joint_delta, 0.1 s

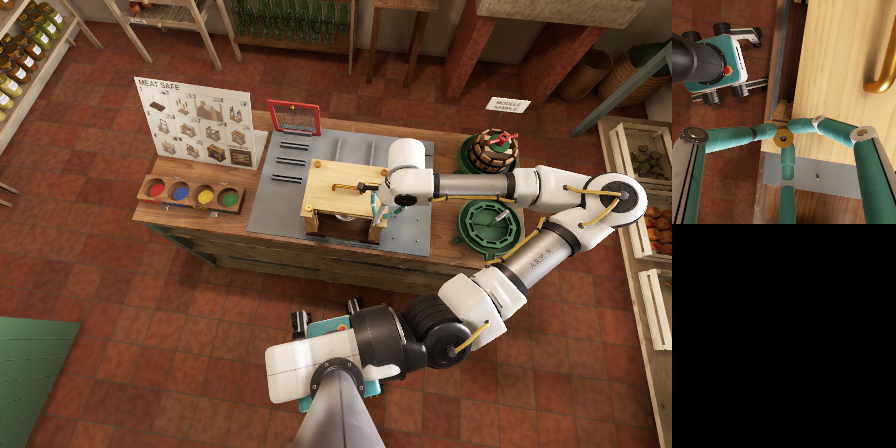R joints 129 67 -123 144 104 -77 114, 368 -222 211, -4 9 -100, 73 -68 -9, 14, tips 0 -14 198, 14 2 198, -8 10 198. Torso joints 379. Base. Camera 50 -22 1078, 35 -7 -93, -21 -98 0

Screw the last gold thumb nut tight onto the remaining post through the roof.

R502503500500502499601510t500522491i462496483m523471485 B500500500
